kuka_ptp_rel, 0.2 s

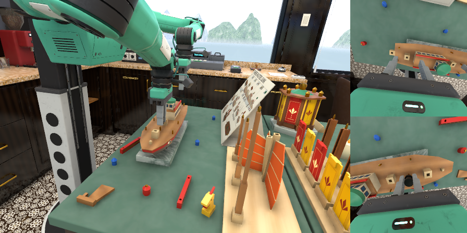R joints 85 36 -113 128 69 -73 95, 387 -120 928, 1 -1 -100, 3 -100 1, 22. L joints 83 43 -98 132 -103 84 -89, 402 142 999, 1 0 -100, 2 -100 0, 59. Torso joints 734. Base. Camera 586 -742 1200, -22 91 -36, 97 25 4

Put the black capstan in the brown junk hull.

R: PTP_REL {A1 -0.62, A2 0.27, A3 -0.14, A4 -0.57, A5 -0.17, A6 0.65, A7 -0.70}
R: GRIP(0.0)
